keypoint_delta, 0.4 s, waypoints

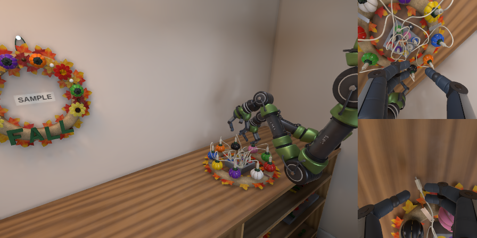R 475 576 1181, -2 100 3, 59 4 -81, 25, tips 0 -22 130, 12 21 131, -12 21 131. L 314 397 975, -10 95 31, -89 -22 39, 30, tips 0 24 145, 12 -23 146, -12 -23 146. Base. Camera 630, -1 31 95, 100 3 0

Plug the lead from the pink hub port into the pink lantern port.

R499558501501501495498500504t500501500i500499500m500500500 L500500500496499502504501499t500500500i500501500m500500500 B500500500
